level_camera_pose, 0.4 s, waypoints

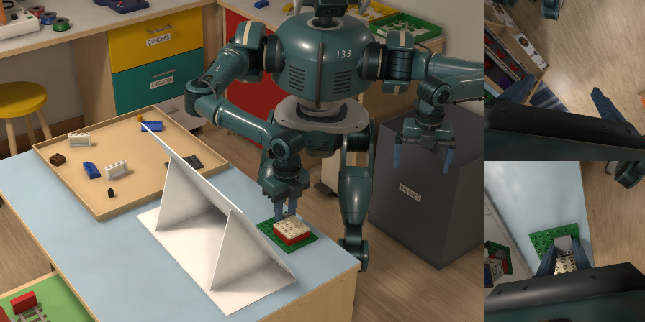R 104 1048 1331, 0 100 0, 82 0 57, 31. L 445 948 1403, 0 100 0, 98 0 -18, 110. Base. Camera 1079, 0 55 83, 100 0 0
R526762583500600500582500557031 L611737601500600500598500482110 B500500500

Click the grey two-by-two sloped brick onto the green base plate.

R526764583500600500582500557000
